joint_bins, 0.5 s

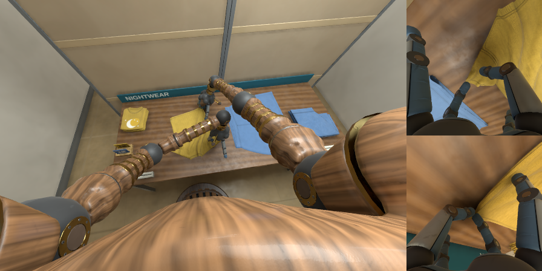R joints 8 56 -68 21 77 -63 -90, 835 -126 29, 0 31 -95, -8 95 31, 0, tips 0 -11 177, 116 0 177, 0 6 174, -116 0 177. L joints 0 34 -72 84 32 -95 -9, 495 -184 73, 0 1 -100, -17 99 1, 38, tips 0 30 178, 139 0 163, 0 -28 177, -146 0 158. Torso joints 546. Base. Camera 101 -12 970, 44 -7 -89, -16 -99 0

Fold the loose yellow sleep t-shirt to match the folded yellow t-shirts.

128 128 128 128 128 128 128 0 128 128 128 128 128 128 128 128 128 128 128 128 112 135 136 111 134 136 131 53 128 129 129 130 128 127 128 125 130 126 128 127 128 128 128 128
